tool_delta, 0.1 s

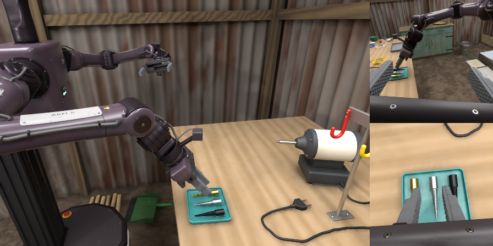R 45 416 487, 61 79 3, 5 0 -100, 30. L -131 194 950, -8 7 -99, -98 16 9, 110. Base. Camera 485, -1 42 91, 100 2 0

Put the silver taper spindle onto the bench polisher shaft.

R498502522 L500500500
